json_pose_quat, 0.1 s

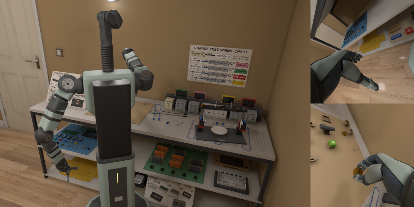R 583 -245 890, 2 0 -100, 99 -15 1, 20, tips 12 23 104, 20 55 106, 4 56 105, -9 36 47. L 167 304 527, 1 -2 -100, -100 0 -1, 81, tips 13 10 103, 18 -89 104, 3 -90 105, -11 -90 102. Base. Camera -1149 108 1620, 87 -28 -40, -29 -96 3
{"right": {"position": [0.583, -0.245, 0.890], "rotation": [0.003, 0.759, 0.651, 0.007], "gripper": 0.020, "thumb": [0.012, 0.023, 0.104], "index": [0.020, 0.055, 0.106], "middle": [0.004, 0.056, 0.105], "ring": [-0.009, 0.036, 0.047]}, "left": {"position": [0.167, 0.304, 0.527], "rotation": [0.002, 0.706, -0.708, 0.010], "gripper": 0.081, "thumb": [0.013, 0.010, 0.103], "index": [0.018, -0.089, 0.104], "middle": [0.003, -0.090, 0.105], "ring": [-0.011, -0.090, 0.102]}, "base": [0.000, 0.000, 0.000]}

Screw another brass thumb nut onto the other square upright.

{"right": {"position": [0.582, -0.245, 0.891], "rotation": [0.003, 0.759, 0.651, 0.008], "gripper": 0.005, "thumb": [0.014, 0.043, 0.097], "index": [0.018, 0.044, 0.102], "middle": [0.005, 0.047, 0.101]}, "left": {"position": [0.167, 0.303, 0.528]}, "base": [-0.036, -0.037, -0.045]}
